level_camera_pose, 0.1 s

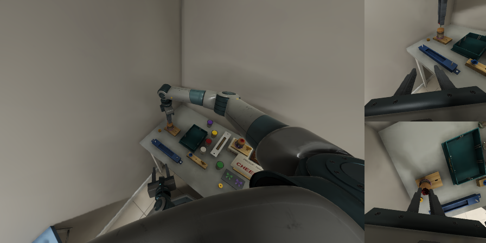R -95 704 552, 0 100 0, 38 0 -93, 24. L -129 738 219, -23 58 78, 96 0 29, 60. Base. Camera 816, 0 79 61, 100 0 0
R476676388500600500538500407024 L468684305477558578596500529060 B500500500

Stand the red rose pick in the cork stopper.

R476677388500600500538500407023
